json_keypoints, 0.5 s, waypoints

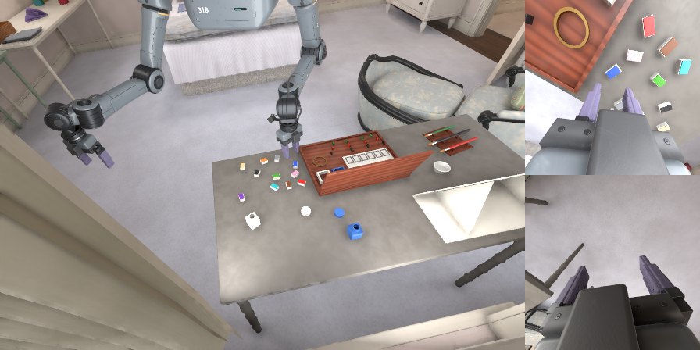R 519 -439 167, 0 0 -100, 0 -100 0, 94. L 259 257 68, 3 6 -100, 76 -65 -2, 42. Base. Camera 992 375 789, -62 -22 -75, -23 97 -9
{"right": {"points": [519.2, -438.5, 286.7, 519.1, -381.5, 166.7, 519.1, -495.5, 166.7]}, "left": {"points": [256.0, 249.0, 188.1, 282.8, 236.8, 67.7, 235.8, 276.7, 69.0]}, "base": [0.0, 0.0, 0.000]}

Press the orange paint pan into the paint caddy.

{"right": {"points": [519.2, -438.8, 286.9, 519.2, -381.8, 166.9, 519.2, -495.8, 166.9]}, "left": {"points": [271.2, 140.4, 182.6, 289.2, 115.6, 62.5, 253.5, 165.8, 62.6]}, "base": [0.1, 0.1, 0.000]}
